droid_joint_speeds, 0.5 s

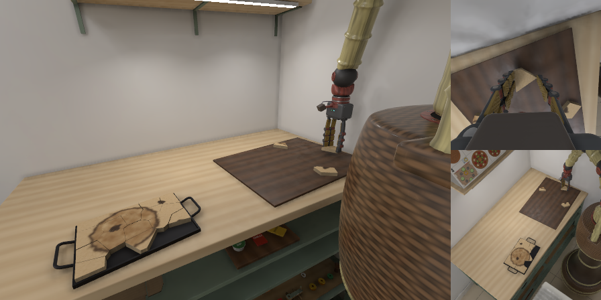R joints 21 37 38 80 1 25 70, 576 -208 54, 1 1 -100, -100 3 -1, 53. Torso joints 410. Base. Camera -141 433 385, 91 -21 -36, -25 -97 -5

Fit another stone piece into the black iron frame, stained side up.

[-0.36, -0.32, 0.16, 0.38, 0.00, -0.23, -0.03, 0.65, 0.000, 0.000, 0.000, 0.000]
